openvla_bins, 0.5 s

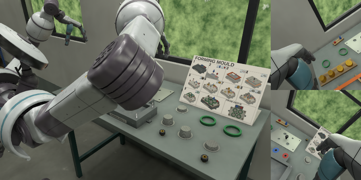R 85 -144 950, 3 90 44, 66 -35 66, 119, tips 21 -14 152, 30 130 154, 6 130 155. L -386 -322 1368, 3 90 44, -66 34 -66, 119, tips 21 14 152, 30 -130 154, 6 -130 154. Base. Camera 1511, -3 -90 -44

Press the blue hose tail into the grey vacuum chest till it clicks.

128 128 128 128 128 128 255 128 128 128 128 128 128 128 128 128 128 128 128 128 128 128 255 128 128 128 128 128 128 128 128 128 126 179 105
